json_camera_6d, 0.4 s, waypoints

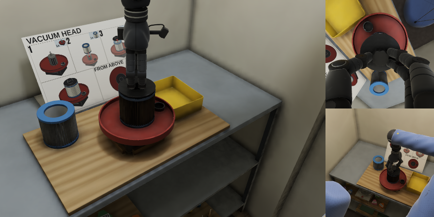R -75 -88 859, -4 81 59, 4 59 -81, 32, tips 0 -28 176, 15 26 177, -15 27 178. Base. Camera 679, 5 -80 -59
{"arm": {"position": [-0.075, -0.088, 0.859], "rotation": [0.999, 0.007, 0.054, 0.039, 0.590, -0.806], "gripper": 0.032, "thumb": [0.000, -0.028, 0.176], "index": [0.015, 0.026, 0.177], "middle": [-0.015, 0.027, 0.178]}, "base": [0.000, 0.000, 0.000]}

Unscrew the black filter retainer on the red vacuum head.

{"arm": {"position": [-0.078, -0.089, 0.856], "rotation": [0.668, -0.417, 0.616, 0.743, 0.417, -0.523], "gripper": 0.018, "thumb": [0.000, 0.000, 0.164], "index": [0.015, 0.006, 0.170], "middle": [-0.015, 0.005, 0.170]}, "base": [0.000, 0.000, 0.000]}
